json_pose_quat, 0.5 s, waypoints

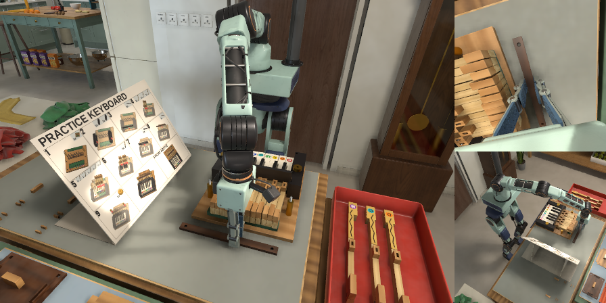R 686 160 34, 1 1 -100, 100 4 1, 19. Base. Camera 1144 308 579, -79 -30 -54, -35 94 0
{"arm": {"position": [0.686, 0.160, 0.034], "rotation": [0.000, -0.694, -0.720, -0.006], "gripper": 0.019}, "base": [0.000, 0.000, 0.000]}

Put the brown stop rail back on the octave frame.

{"arm": {"position": [0.677, 0.156, 0.104], "rotation": [0.001, -0.695, -0.719, -0.009], "gripper": 0.009}}
